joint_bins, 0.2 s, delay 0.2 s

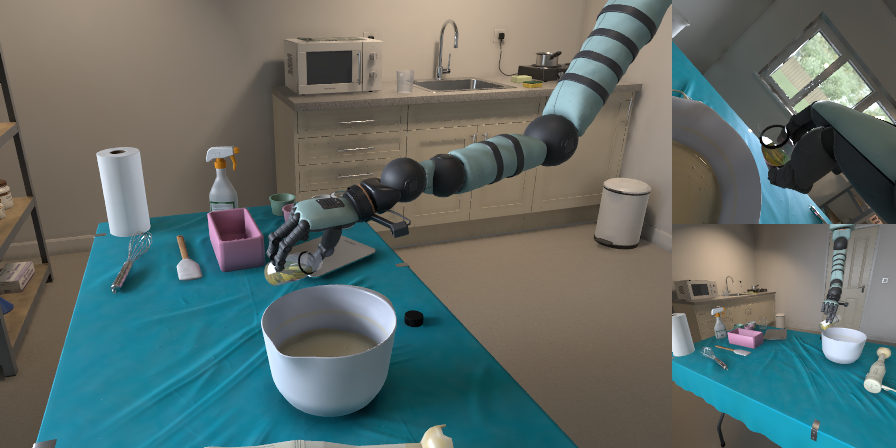R joints -10 29 61 5 -22 -12, 737 110 207, 54 -8 -84, 83 23 51, 36, tips 15 20 124, 23 71 125, 5 71 125, -12 43 56, -28 40 51. Torso joints 464. Base. Camera 895 903 606, -26 -89 -38, -96 29 -1

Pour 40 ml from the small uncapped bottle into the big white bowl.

126 128 122 132 140 120 56 128 128 128 128 128 128 128 128 128 128 128 128 128 128 128 128 128 128 128
